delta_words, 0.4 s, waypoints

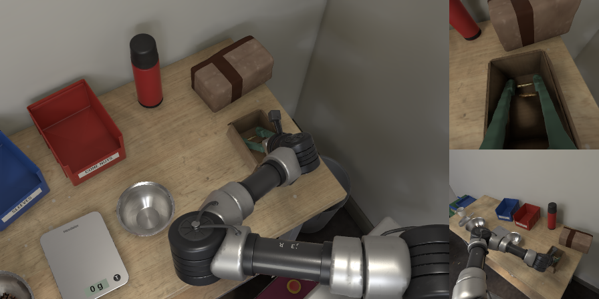R 119 1248 701, -34 75 57, 86 0 51, 42. Camera 1271, 4 88 47, 100 -4 0

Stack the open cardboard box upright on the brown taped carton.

R right 3 up 17 near 5
